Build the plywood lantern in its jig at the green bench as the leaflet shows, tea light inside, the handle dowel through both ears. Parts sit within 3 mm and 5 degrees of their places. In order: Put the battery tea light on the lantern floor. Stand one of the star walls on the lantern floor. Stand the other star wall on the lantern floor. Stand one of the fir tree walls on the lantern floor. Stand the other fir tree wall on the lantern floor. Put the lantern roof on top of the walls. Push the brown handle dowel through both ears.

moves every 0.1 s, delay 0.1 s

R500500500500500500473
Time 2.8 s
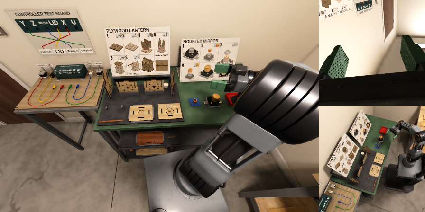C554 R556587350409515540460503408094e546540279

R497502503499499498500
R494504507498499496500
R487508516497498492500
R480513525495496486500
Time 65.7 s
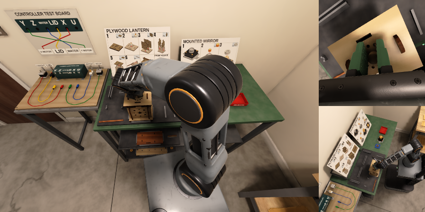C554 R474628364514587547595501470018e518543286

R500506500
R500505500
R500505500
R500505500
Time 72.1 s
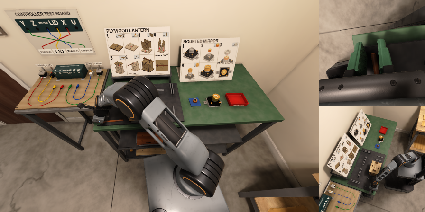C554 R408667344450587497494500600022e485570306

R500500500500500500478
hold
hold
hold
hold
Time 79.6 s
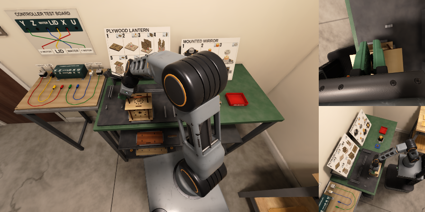C554 R452629359450587498496500600009e517546296

hold
hold
R500500500500500500517
hold
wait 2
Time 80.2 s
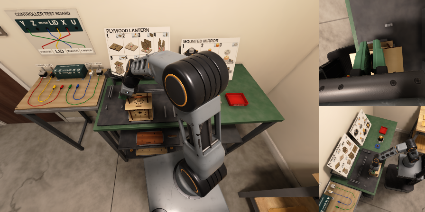C554 R452629359450587498496500600010e517546296

hold
hold
hold
hold
R499494500
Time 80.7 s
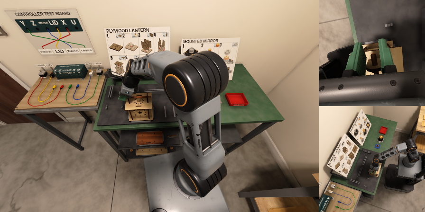C554 R452629359450587498496500600026e517546296

R499487500
R499477498500503500500
R500472496500507500540
R504475492500514500540
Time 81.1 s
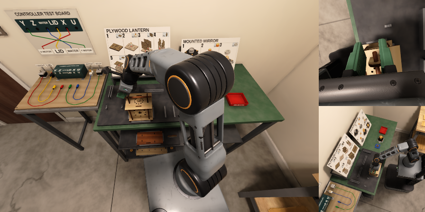C554 R452620358450587501501500600026e520544292

R509483488500521500540
R511489486500526500540
R513493485500528500540
R514495485500529500540
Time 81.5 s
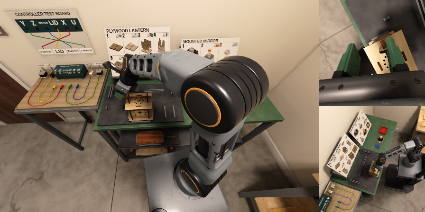C554 R456615352454587518536500593057e527540280

R515495484500529500537
R515495484500528500500
R514496485500528501500
R513496486500526501500
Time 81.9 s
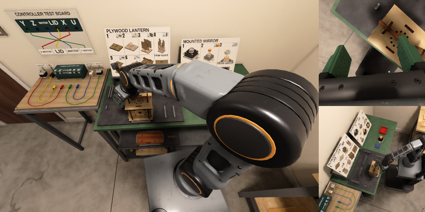C554 R463613345465586536572500570093e534539270

R512496487499523500500
R510497490499519500500
R508498492500515500500
R506499495500510500500
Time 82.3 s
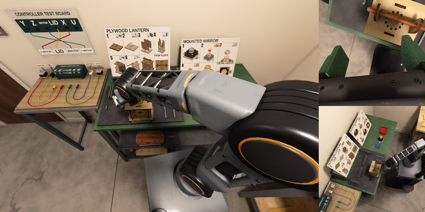C554 R467611341476586545588501547094e539539266

R503500496500506500500
R501500499500503500500
hold
hold
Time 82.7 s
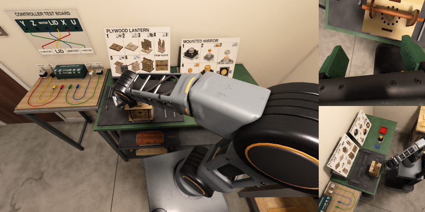C554 R468611340478586546591501542094e539539265

hold
hold
hold
hold
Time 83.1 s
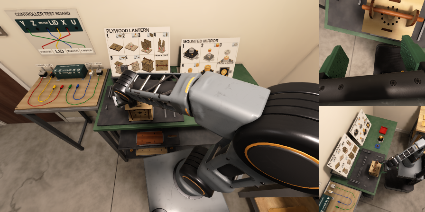C554 R468611340478586546591501542094e539539265

hold
hold
hold
hold
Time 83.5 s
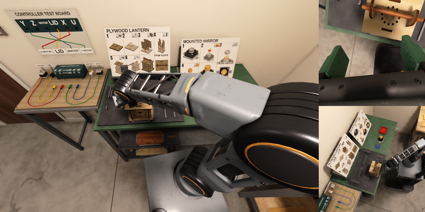C554 R468611340478586546591501542094e539539265

done
